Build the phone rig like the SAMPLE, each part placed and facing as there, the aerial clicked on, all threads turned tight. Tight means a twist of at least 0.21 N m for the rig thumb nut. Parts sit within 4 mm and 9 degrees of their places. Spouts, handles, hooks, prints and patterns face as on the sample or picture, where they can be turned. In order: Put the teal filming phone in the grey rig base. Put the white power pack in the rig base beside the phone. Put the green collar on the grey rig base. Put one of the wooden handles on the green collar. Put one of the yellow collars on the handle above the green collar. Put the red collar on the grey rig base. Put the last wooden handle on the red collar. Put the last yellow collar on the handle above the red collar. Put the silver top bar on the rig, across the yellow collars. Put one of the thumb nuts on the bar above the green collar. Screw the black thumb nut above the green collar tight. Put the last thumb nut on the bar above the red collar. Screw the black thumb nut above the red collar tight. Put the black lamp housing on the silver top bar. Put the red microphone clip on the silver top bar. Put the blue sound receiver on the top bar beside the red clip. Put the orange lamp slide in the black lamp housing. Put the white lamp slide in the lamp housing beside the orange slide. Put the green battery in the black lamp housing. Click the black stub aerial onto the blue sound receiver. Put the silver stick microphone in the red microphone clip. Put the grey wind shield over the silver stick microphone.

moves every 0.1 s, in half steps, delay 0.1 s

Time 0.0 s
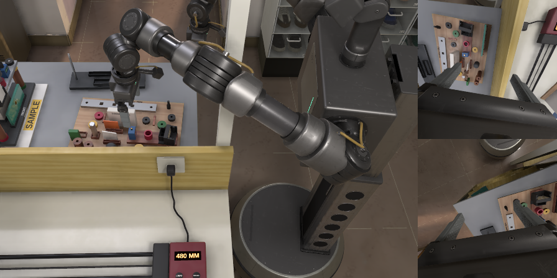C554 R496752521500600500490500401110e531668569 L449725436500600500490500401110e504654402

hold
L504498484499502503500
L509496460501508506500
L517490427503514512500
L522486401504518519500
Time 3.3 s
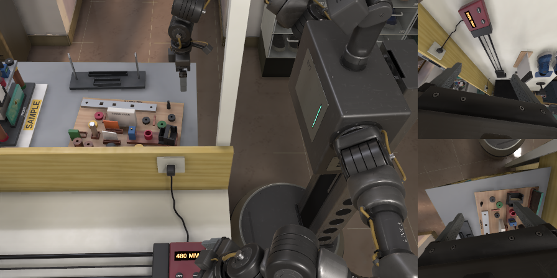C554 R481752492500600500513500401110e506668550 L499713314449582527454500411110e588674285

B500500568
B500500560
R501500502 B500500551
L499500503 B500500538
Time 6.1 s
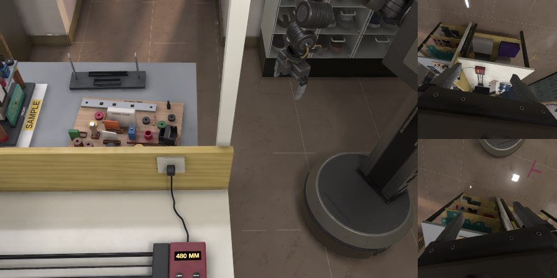C554 R575751489500600500552500414110e571668547 L662712333442582504494500400110e757674342

B478500505
B486500503
hold
hold
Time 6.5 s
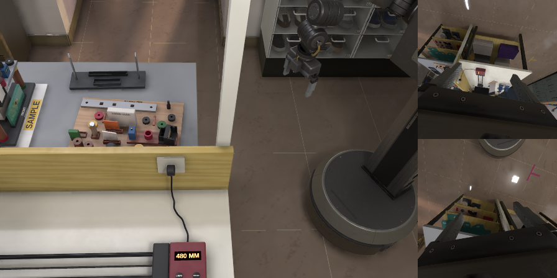C554 R582751492500600500553500415110e579668550 L672712337442582503495500400110e768674348

hold
hold
hold
hold
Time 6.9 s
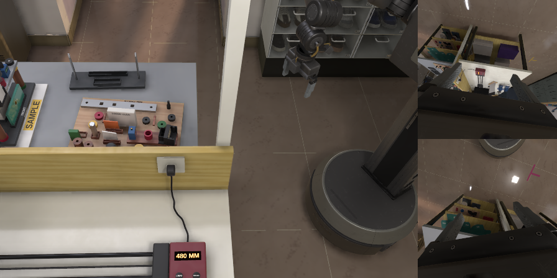C554 R581752491500600500553500415110e579668550 L671713336443582503495500400110e768674348

B501500497
B502500488
B505500475
L496500500 B508500462
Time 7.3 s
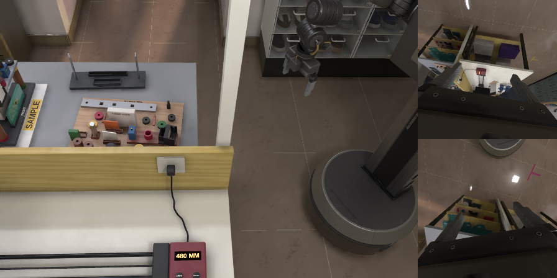C554 R581752494500600500551500414110e579668552 L667713337443582504493500400110e766674347

R496502505 L493500504 B511500450
B512499440
R498502504 B513499434
L499498503 B515499429
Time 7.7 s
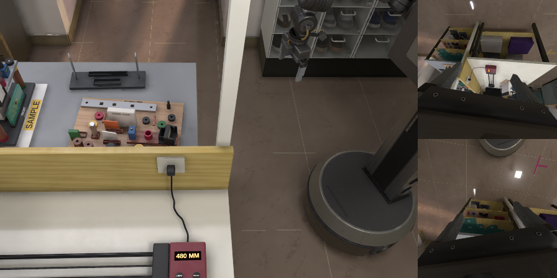C554 R577752514500600500537500407110e584668569 L637713345444582514477500403110e740674340

B516499425
B516499424
L498500501 B516499425
R501500502 B515499429
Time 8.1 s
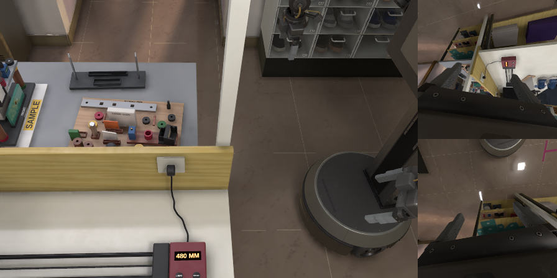C554 R578752542500600500515500401110e597669594 L599713364449582526456500410110e698674336

B513499436
B511499445
B509499455
L504500495 B507499466
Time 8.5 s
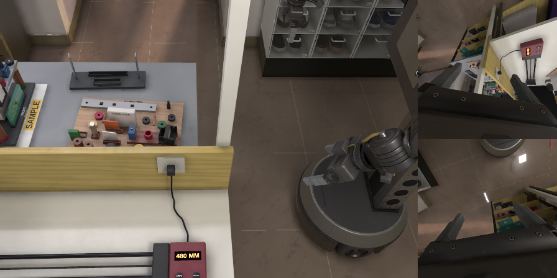C554 R584752565500600500497500400110e613669613 L571713387454582535440500420110e661674341

R501498497 B505500479
B503500492
R500498496 L504498495 B505500499
B511500501
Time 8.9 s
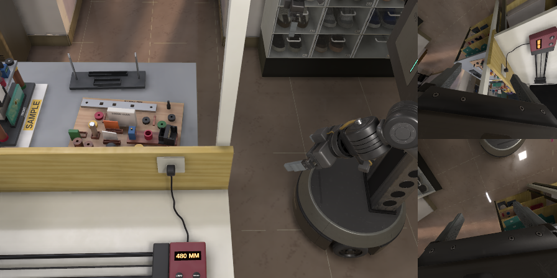C554 R586752571500600500491500400110e619668620 L563713394456582537436500423110e648674344

B520500502
B529500503
B537500504
B544500504
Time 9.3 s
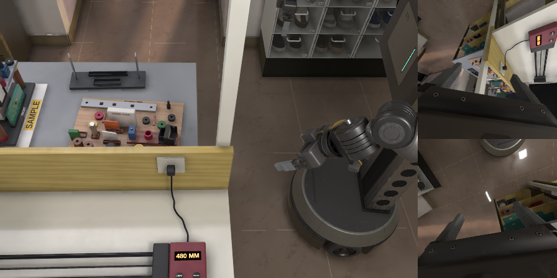C554 R576752571500600500491500400110e611668620 L555712393456582537436500423110e641674344

B550500505
B556500505
B560500505
B565500505
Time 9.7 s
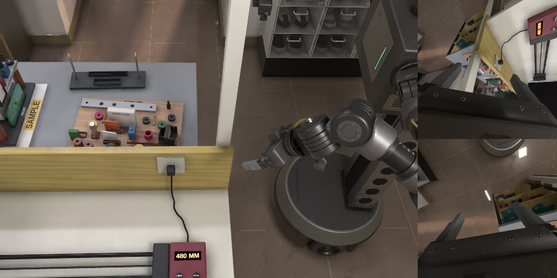C554 R552751571500600500493500400110e588668620 L534712393455582536437500422110e621674345

B567500505
B570500505
B571500506
B571501506
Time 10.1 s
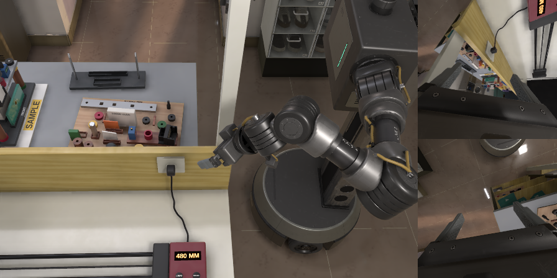C554 R521752572500600500494500400110e558668621 L505712394455582536438500422110e594674347

B569501506
B567500504
B563500502
B560500504
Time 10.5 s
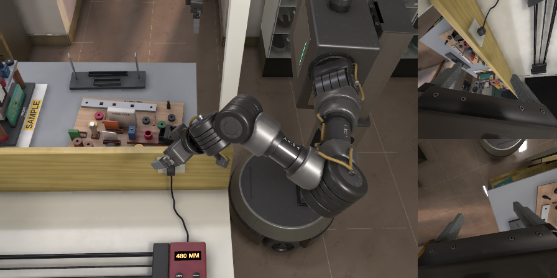C554 R490752571500600500496500400110e525668621 L476713393455582535439500421110e567674347

B554500505
B549500504
B542500503
B535500503
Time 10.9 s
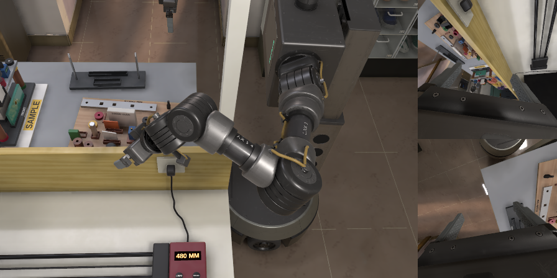C554 R466752571500600500497500400110e500668621 L455713392454582535440500420110e544674348

B527500502
B519500502
B511500501
B504500502
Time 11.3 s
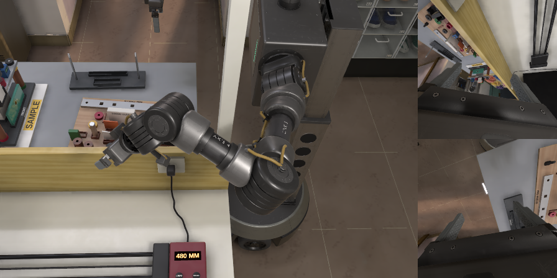C554 R455752570500600500497500400110e486668621 L445713392454582534441500419110e533674348

B500500509
B499500521
R501498497 B499500534
L501502497 B500500545
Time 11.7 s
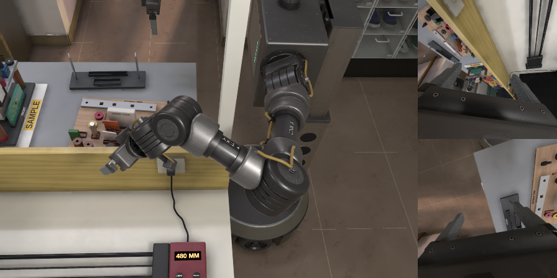C554 R452752565500600500502500400110e482668618 L450712387452582532444500417110e537674347

L501502495 B500500555
B500500564
R501500497 B500500570
L504498500 B500500574
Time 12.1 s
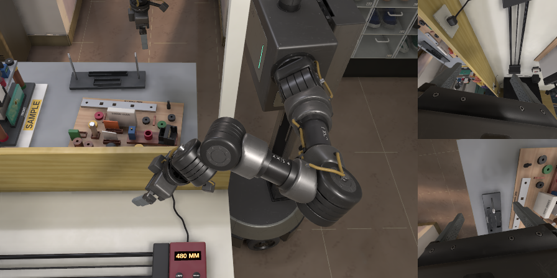C554 R443752543500600500519500402110e464668602 L472713366448582523460500409110e563674343

B500500577
B500500577
B500500573
B500500570
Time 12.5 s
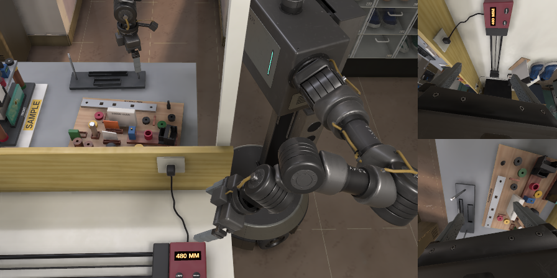C554 R437752511500600500541500409110e444668574 L506713346444582511482500402110e599674344

B500500564
B500500555
R499500503 B500500546
L497500502 B500500535
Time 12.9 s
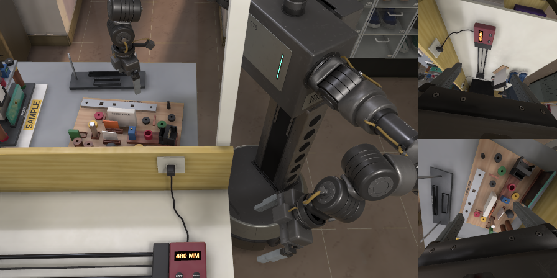C554 R438752486500600500557500418110e433668547 L536713337442582500500500400110e629674353

R498500504 B500500523
L497500502 B500500510
R498500504 L495498503
hold
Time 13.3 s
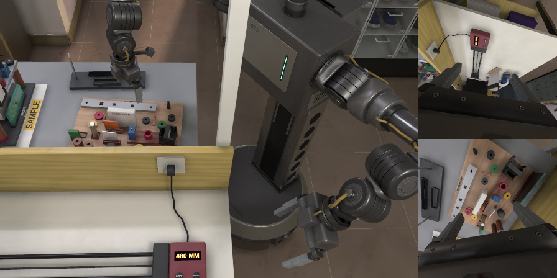C554 R439752478500600500562500422110e430668537 L545713335443582497506500400110e640674357

hold
hold
hold
R505500492500484500500e506488490
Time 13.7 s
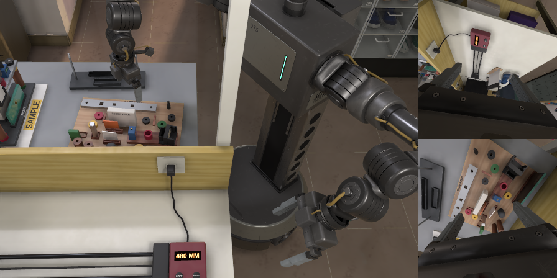C554 R438752479500600500562500421110e430668537 L545713335443582497506500400110e640674357

R509504483500466500460e510476478
R515510470500446500460e517464462
R521514462500432500460e516472453
R524518458500422500460e511488449
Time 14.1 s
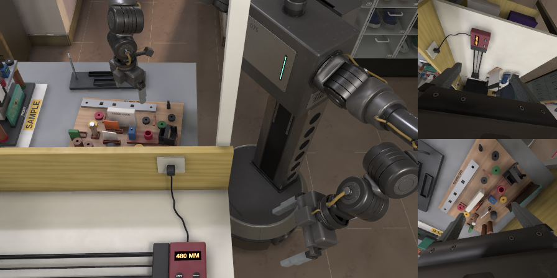C554 R441753475500600500581500441096e431664533 L544713335443582497506500400110e640674357

R524520458500420500460e508498451
R522522459500420500460e506506452
R522522459500420500462e503518454
R522522459500420500500e505518453
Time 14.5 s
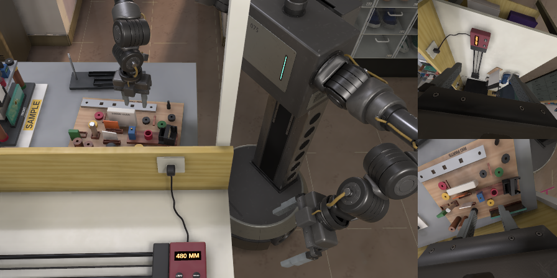C554 R445757466500600500600500494042e434663522 L545713335443582497506500400110e640674357

R524522458500420500500e511508452
R524522458500420500500
R523522456500420500500
R524522458499420498500
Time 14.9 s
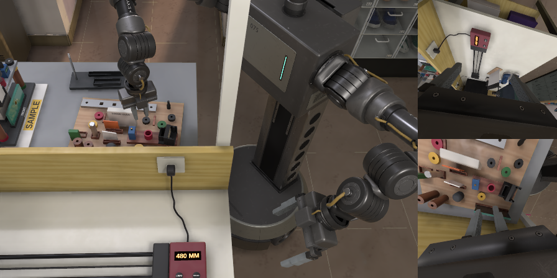C554 R450762458500600501588500548025e435666512 L545713335443582497506500400110e640674357

R522524459497420499500
R522526459498420501500e520506451
R522532459500420500500e524506446
R522542459500422500500
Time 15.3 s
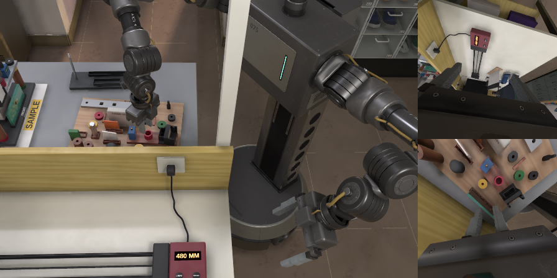C554 R455767449500600500548500588025e439668502 L544712335443582497506500400110e640674357

R521550462500428500500
R516552472498448501500
R508548486498470501500
R502528496
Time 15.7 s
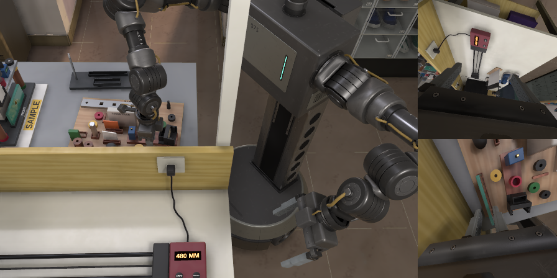C554 R458777442500600500507500600025e443673492 L545713335443582497506500400110e640674357

R500510500500496500500
hold
hold
R500520500
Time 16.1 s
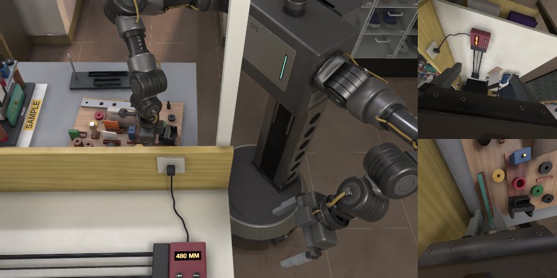C554 R458779442500600500503500600025e443675490 L545713335443582497506500400110e640674357

R498540501
R499552503
R500550500e498534492
R500542500e501528490
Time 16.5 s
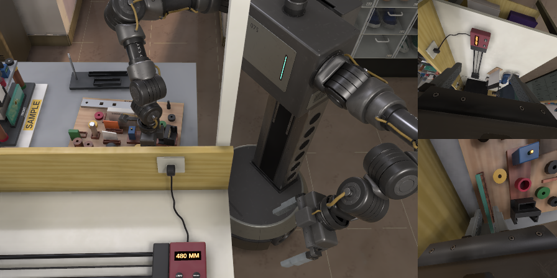C554 R458787442500600500503500600025e442680489 L544713335443582497506500400110e640674357

R500530500500500500475e502520492
R500516500
hold
hold
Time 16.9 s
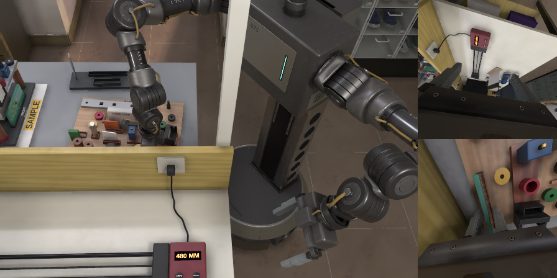C554 R458793442500600500503500600018e443685488 L545713335443582497506500400110e640674357

hold
hold
R501496502
R501480502
R499456503
